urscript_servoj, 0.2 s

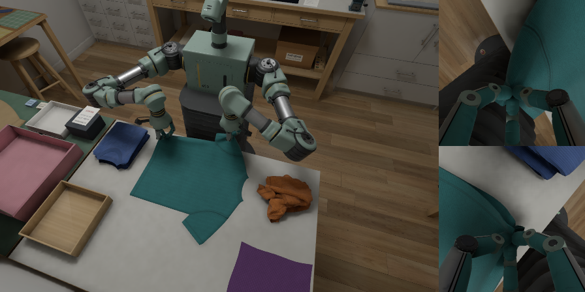R joints 81 41 -73 137 140 -129 -37, 340 -162 52, 0 -1 -100, -100 1 0, 0, tips 0 -9 143, 7 4 143, -6 1 142. L joints 82 33 -63 138 -120 137 57, 283 135 101, -16 0 -99, 99 0 -16, 1, tips 0 10 143, 7 -4 143, -8 -3 143. Torso joints 261. Base. Camera 885 267 863, -56 -17 -81, -29 96 0
servoj([1.4106, 0.7112, -1.2735, 2.3939, 2.4386, -2.2546, -0.6516]) # right
rq_move(255) # right
set_thumb([0.000, -0.009, 0.143]) # right
set_index([0.007, 0.004, 0.143]) # right
set_middle([-0.006, 0.001, 0.142]) # right
servoj([1.4282, 0.5697, -1.0957, 2.4161, -2.0997, 2.3976, 0.9970]) # left
rq_move(253) # left
set_thumb([0.000, 0.010, 0.143]) # left
set_index([0.007, -0.004, 0.143]) # left
set_middle([-0.008, -0.003, 0.143]) # left
set_torso([0.261])
set_base([0.000, 0.000, 0.0000])

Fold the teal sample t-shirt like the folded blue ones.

servoj([1.4286, 0.7128, -1.2753, 2.4035, 2.4540, -2.2481, -0.6441]) # right
rq_move(216) # right
set_thumb([0.000, 0.012, 0.129]) # right
set_index([-0.020, -0.011, 0.119]) # right
set_middle([0.019, -0.011, 0.120]) # right
servoj([1.4537, 0.5621, -1.0702, 2.3990, -2.0614, 2.4134, 0.9937]) # left
rq_move(212) # left
set_thumb([0.000, -0.013, 0.129]) # left
set_index([-0.021, 0.012, 0.119]) # left
set_middle([0.020, 0.012, 0.119]) # left
